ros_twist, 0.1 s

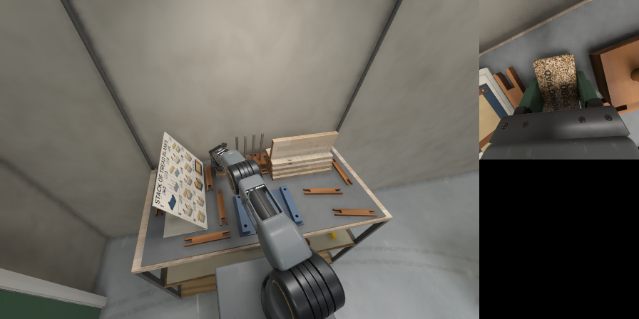R 726 112 36, 36 -8 -93, -21 -98 0, 55. Base. Head -12 46. Camera 19 150 817, 68 -14 -72, -20 -98 0

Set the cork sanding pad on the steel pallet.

twist: {linear: {x: 0.001, y: 0.001, z: 0.036}, angular: {x: 0.00, y: 0.00, z: 0.00}}
gripper: {position: 0.046}
cmd_vel: {linear: {x: 0.000, y: 0.000}, angular: {z: 0.00}}
head: {pan: 0.00, tilt: 0.00}
